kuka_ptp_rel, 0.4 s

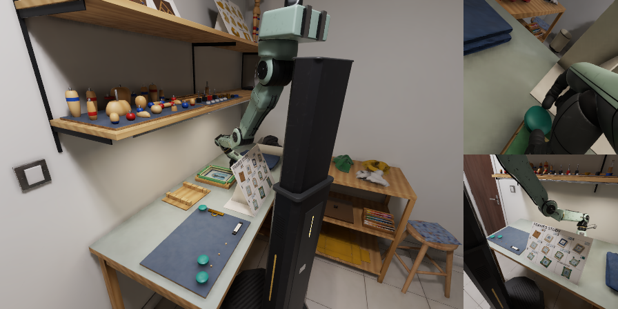R joints 15 30 46 -30 -99 132, 528 -241 51, 1 -4 -100, -81 -58 2, 23, tips 22 27 129, 23 84 131, 8 54 76, -13 52 68. Torso joints 820. Base. Camera -497 704 741, 71 -60 -38, -64 -77 3

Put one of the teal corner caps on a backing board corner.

PTP_REL {A1 0.02, A2 -0.39, A3 1.48, A4 -0.09, A5 -0.93, A6 -0.58}
GRIP(26.0)
SET_thumb({thumb_x -1.1, thumb_y -10.2, thumb_z 2.1})
SET_index({index_x -1.1, index_y 9.2, index_z 2.2})
